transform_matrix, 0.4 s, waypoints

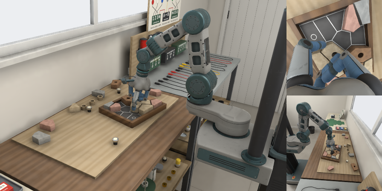R 540 -11 68, 13 4 -99, 30 -95 0, 70, tips 0 -44 157, -23 0 97, 0 44 158, 15 0 130. Base. Camera -81 1128 719, 41 -81 -42, -88 -48 6
matrix: 0.945 0.301 0.127 0.540 0.299 -0.953 0.040 -0.011 0.134 0.000 -0.991 0.068; gripper: 0.070; thumb: 0.000 -0.044 0.157; index: -0.023 0.000 0.097; middle: 0.000 0.044 0.158; ring: 0.015 0.000 0.130
base: 0.000 0.000 0.000

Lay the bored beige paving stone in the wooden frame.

matrix: 0.945 0.301 0.128 0.539 0.299 -0.954 0.040 -0.011 0.134 0.000 -0.991 0.063; gripper: 0.055; thumb: 0.000 -0.035 0.155; index: -0.023 0.000 0.099; middle: 0.000 0.027 0.153; ring: 0.017 0.000 0.127
base: 0.000 0.000 -0.001
